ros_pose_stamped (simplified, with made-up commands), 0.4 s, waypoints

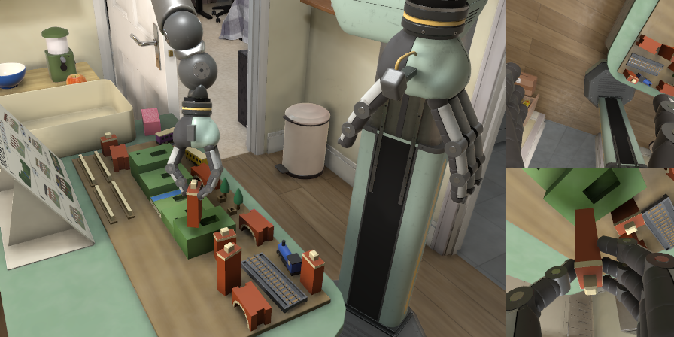R 495 -179 168, 32 24 -92, -58 82 1, 17, tips 0 -18 144, 23 16 147, 0 16 146, -23 17 146. L 562 253 444, 0 0 -100, 0 -100 0, 126, tips 0 76 145, 23 -74 147, 0 -74 147, -23 -74 147. Base. Camera 1055 432 729, -66 -54 -53, -65 76 2
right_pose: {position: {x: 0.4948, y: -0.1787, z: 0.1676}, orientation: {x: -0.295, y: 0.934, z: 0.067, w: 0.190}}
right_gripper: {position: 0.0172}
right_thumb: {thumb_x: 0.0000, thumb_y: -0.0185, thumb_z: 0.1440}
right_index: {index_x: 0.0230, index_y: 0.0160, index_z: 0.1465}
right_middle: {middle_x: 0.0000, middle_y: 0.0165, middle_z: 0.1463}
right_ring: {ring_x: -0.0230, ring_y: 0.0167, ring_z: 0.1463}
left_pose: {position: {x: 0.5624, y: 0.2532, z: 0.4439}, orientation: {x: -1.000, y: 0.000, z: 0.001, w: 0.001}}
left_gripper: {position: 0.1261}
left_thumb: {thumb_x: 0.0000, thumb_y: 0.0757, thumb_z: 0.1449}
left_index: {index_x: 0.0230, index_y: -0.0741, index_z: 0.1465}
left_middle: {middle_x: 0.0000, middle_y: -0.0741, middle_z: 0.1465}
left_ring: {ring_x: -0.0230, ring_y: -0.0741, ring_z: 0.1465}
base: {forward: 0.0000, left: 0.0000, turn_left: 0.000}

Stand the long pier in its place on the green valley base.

right_pose: {position: {x: 0.4661, y: -0.2103, z: 0.1661}, orientation: {x: -0.075, y: 0.976, z: 0.028, w: 0.200}}
right_gripper: {position: 0.0027}
right_thumb: {thumb_x: 0.0000, thumb_y: 0.0026, thumb_z: 0.1349}
right_index: {index_x: 0.0230, index_y: 0.0032, index_z: 0.1417}
right_middle: {middle_x: 0.0000, middle_y: 0.0048, middle_z: 0.1424}
right_ring: {ring_x: -0.0230, ring_y: 0.0041, ring_z: 0.1414}
left_pose: {position: {x: 0.5626, y: 0.2535, z: 0.4440}, orientation: {x: -1.000, y: 0.000, z: 0.001, w: 0.001}}
base: {forward: 0.0002, left: -0.0001, turn_left: 0.000}
